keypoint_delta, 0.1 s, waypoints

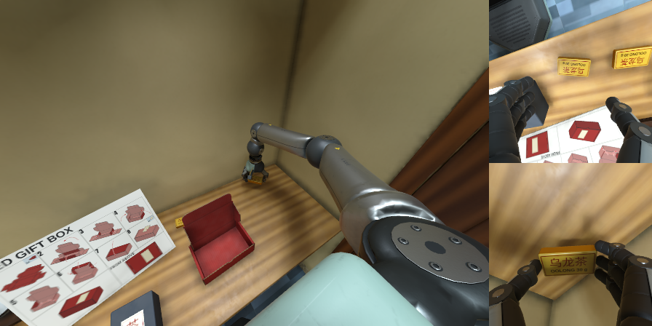R 59 668 640, 4 99 14, -96 0 27, 75, tips 0 -50 145, 23 42 147, 0 43 147, -23 42 147. L -455 632 -67, -1 99 14, -99 1 -15, 102, tips 0 61 145, 23 -59 147, 0 -59 147, -23 -59 147. Base. Camera 1549, 0 66 75, 100 0 0

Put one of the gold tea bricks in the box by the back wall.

R513479466484499512508500487t500515499i500492500m500492499r500490500 L500500500495500502504500501t500500500i500500500m500500500r500500500 B499500500
